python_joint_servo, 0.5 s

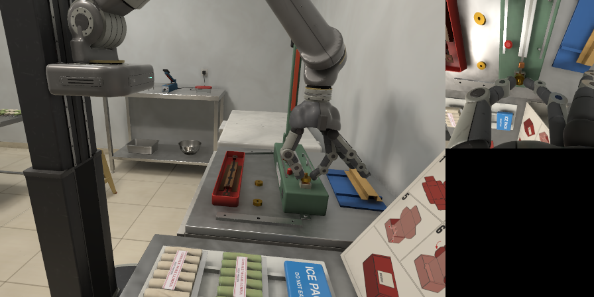R joints 8 50 -7 90 -4 46 -36, 646 -142 103, 0 0 -100, 100 9 0, 14, tips 0 -19 176, 30 123 159, 0 18 178, -30 125 156. Torso joints 945. Base. Camera 499 -794 366, -10 94 -32, 99 11 3
arm.servo_j([0.146, 0.879, -0.125, 1.578, -0.064, 0.805, -0.634])
arm.gripper.move(0.014)
arm.move_thumb(0.000, -0.019, 0.176)
arm.move_index(0.030, 0.123, 0.159)
arm.move_middle(0.000, 0.018, 0.178)
arm.move_ring(-0.030, 0.125, 0.156)
torso.move(0.945)
base.move(0.000, 0.000, 0.000)

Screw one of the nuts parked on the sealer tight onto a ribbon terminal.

arm.servo_j([-0.045, 0.926, -0.401, 1.573, 0.248, 0.869, 0.278])
arm.gripper.move(0.002)
arm.move_thumb(0.000, -0.019, 0.175)
arm.move_index(0.030, 0.125, 0.157)
arm.move_middle(0.000, 0.017, 0.178)
